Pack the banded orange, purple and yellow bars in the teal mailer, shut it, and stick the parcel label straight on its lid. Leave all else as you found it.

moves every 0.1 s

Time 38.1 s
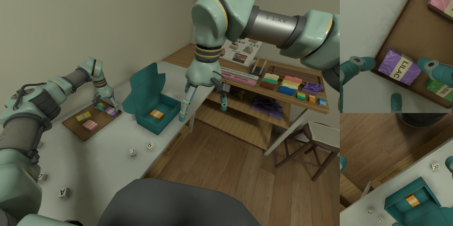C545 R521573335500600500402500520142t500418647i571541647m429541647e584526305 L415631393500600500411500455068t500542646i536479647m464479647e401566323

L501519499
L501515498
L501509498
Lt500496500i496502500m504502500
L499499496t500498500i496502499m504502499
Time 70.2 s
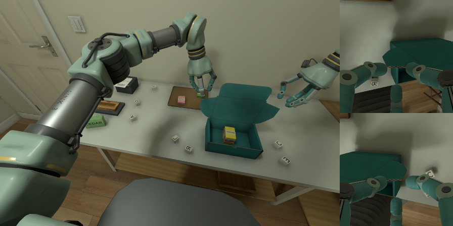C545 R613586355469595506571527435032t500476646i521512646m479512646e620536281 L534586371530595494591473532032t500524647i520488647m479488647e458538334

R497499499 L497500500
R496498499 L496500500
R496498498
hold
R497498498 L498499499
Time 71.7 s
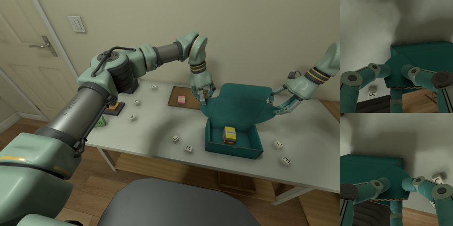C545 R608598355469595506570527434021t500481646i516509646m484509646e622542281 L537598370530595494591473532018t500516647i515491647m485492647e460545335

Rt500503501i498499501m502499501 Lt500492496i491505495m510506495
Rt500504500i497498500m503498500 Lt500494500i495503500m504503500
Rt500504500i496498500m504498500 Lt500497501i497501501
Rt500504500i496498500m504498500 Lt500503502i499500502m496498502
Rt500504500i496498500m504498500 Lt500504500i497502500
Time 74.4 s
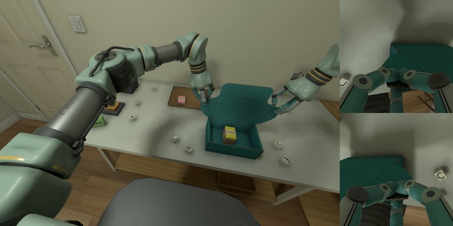C545 R608598354470595506563525426000t500493645i506502646m492505646e624543278 L537598369530595494588475541000t500509644i504499645m491495645e458545335

R495498490493522502500 L499499488493478501500
R494498491493521501500 L499499489493478501500i482508488m517510489
R493498491493521502500 L500498489493479501500t500489494m516510489
R492498491493521501500i481493488m519486486 L501498489493479501500e503507501
R491498491494522502500 L503498489493479501500
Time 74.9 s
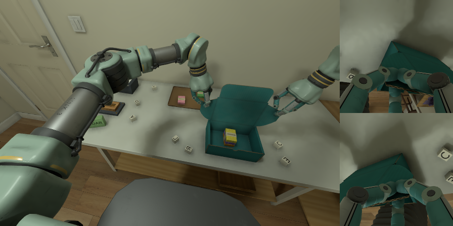C545 R607598349470595506533516407000t500493645i508502646m494507646e626543275 L537598364530595494567483572000t500509644i505499645m493493645e456546335

R490499492493522501500m518485486 L504498488493478501500
R490499494494518502500 L504499490494481501500t500489494
Li481508487
R493498498499504501500i481494488
Rm518485486
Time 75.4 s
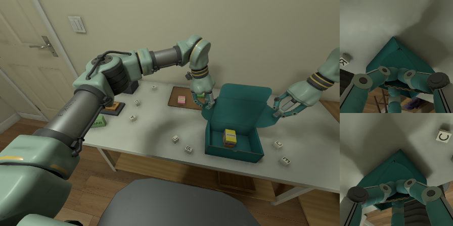C545 R605598348470595506510510401000t500493645i507502646m494507646e628544273 L537599362530595494549490587000t500509644i506500645m494493644e456548336

Rt500513492i480491486
Rm518484485
R499498499500500500500 L499499499500500500500
hold
hold
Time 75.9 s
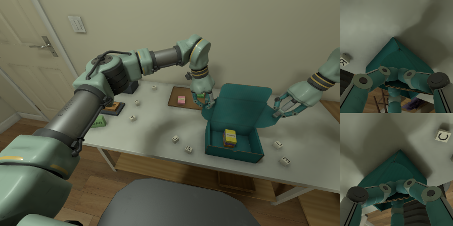C545 R605598347470595507509510401000t500493645i507501646m493506646e628544272 L537599362530595495548490587000t500509644i506500645m493493644e456548335

R497498499m518484485 L499498498
hold
R496498497499501500500 L500498496499499500500
R492498491496506501500 L502497489495494500500
R489498486492512502500 L505497482492489501500
R487498486492518502500 L507497480491484501500
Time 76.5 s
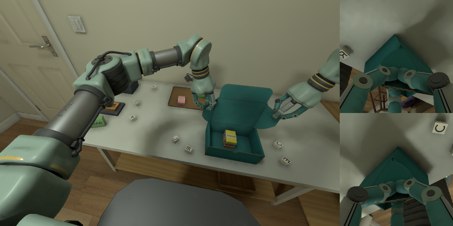C545 R604598344470595504500504400000t500493645i507501646m493506646e629544271 L538599359529595492541496591001t500509644i506500645m493493644e456548335

R487498489493520502500 L507498483493481501500
R488499492494521501500 L507498487494479501500
R488499493494521501500 L506499489494479501500m515511489
R488500494494521501500 L506499490494479501500
R488500494494521501500 L507499490494479501500
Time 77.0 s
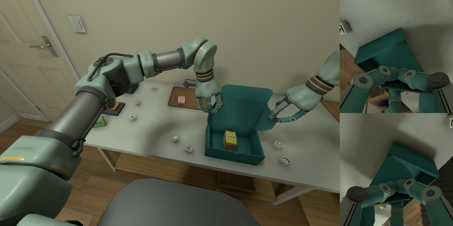C545 R600598342470595506469496405000t500493645i507501645m492506646e630545269 L541598354530595493510505599001t500509644i506501645m493493645e456550336

R487500495494521502500 L507500491494479501500
R487501495494521502500m519484485 L508500491494479501500
R487501497494521502500 L507500492494479500500
R487501497494520502500 L508500493495479500500
R488502497495520502500i481492487 L507500493495480500500
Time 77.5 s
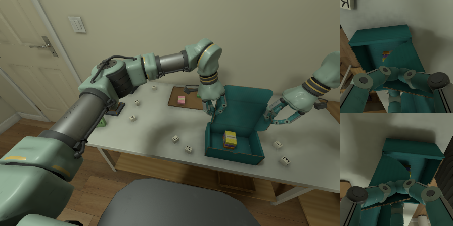C545 R596598341470595508440488421000t500493645i507501645m492506647e631546268 L544599352530595495478512597002t500510645i506501645m492492645e458551336

R488504494498518501500 L506502491498482500500
R490508487505514500500m521487485 L502507484504486498500m516512488
R491513481512510498500 L499512478512490497500
R492518476517507497500 L496516474517493495500
R493520476519505496500t500513493 L495519475519495495500
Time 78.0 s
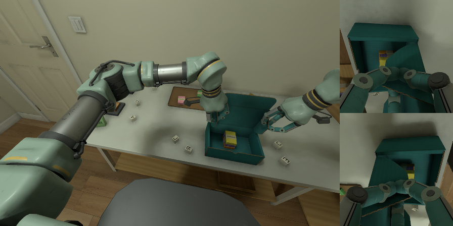C545 R593602335475593526426499433000t500493645i507501645m493507647e636550258 L545602345533593513461501592002t500510645i506501645m493492645e456554336

R495523477519503496500m520485485 L494521477520497496500
R496524480520501495500 L494522480520499497500
R498525482520498493500 L493523483521502498500
R499522485517496493500 L493520486519504499500
R499514490511496495500 L495512491
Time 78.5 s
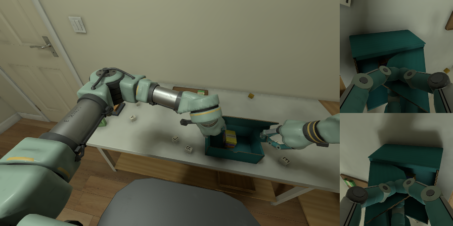C545 R592610328483585550427523436000t500493645i507500645m494507647e641557241 L542611339536585538460477589002t500510645i506501644m493491645e453558337

hold
L498500499501500500500
hold
hold
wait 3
L500500500
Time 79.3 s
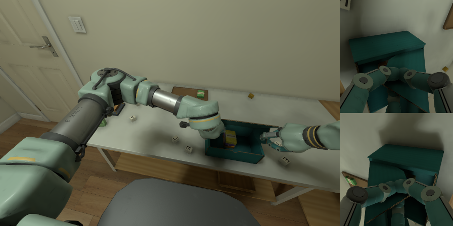C545 R592612327483583553428527436000t500493645i507500645m494507647e642558238 L542612338537583542461473588002t500510645i505501644m493491645e454557336

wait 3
Rt500509495i487495492m513490491
Rt500502499i497499498m503498498
Rt500499500i501500500m499500500
Rt500498500i502501500m498501500
Rt500497500i503501500m497501500
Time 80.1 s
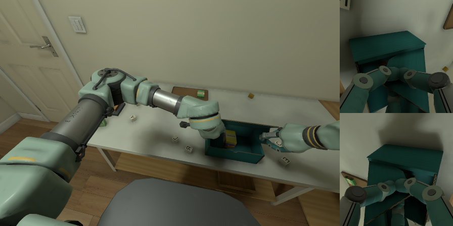C545 R592612327483583553428527435004t500491646i509501646m492508647e642558239 L542612338536583542461473588002t500510645i505501644m494491645e454558336

Rt500495500i505503500m495503500
Rt500493501i507506501m492503500
Rt500493501i506506501m494501500
Ri504505501
Ri501503500
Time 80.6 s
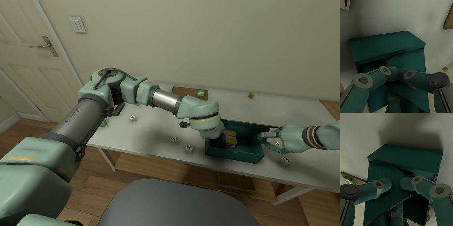C545 R592612327483583553429526435020t500482646i516507646m484510647e642558239 L542612338537583542461473588002t500510645i505501644m493491645e454558336

R499495497t500495500i504504500m495502500
R501485491t500487500i511508500m488506500
R509475485501497500500t500479500i518511500m482510499
R526472482502492501500t500475500i523513500m478513500
R542476484503486502500t500477500i521512500m479512500
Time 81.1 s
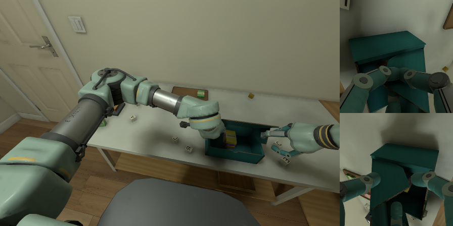C545 R594607324482583553430527434050t500466647i528516647m472516647e643556232 L542612338537583542461473588002t500510645i505501644m493491645e454558336

R551482490504481503500
R547485501505479504500
R531489519506478504500
R512493536506478504500
R494497551505478503500e496503560
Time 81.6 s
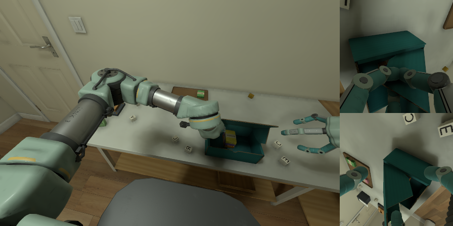C545 R612600327461578550451529418089t500447647i545526647m454527647e643555227 L542612338536583542461473588002t500510645i505502644m493491645e454558337

R484499559505478503500e491502571
R478500560505479503500e485503574
R475502555505480503500
R471504544505481503500
R467507533505482502500
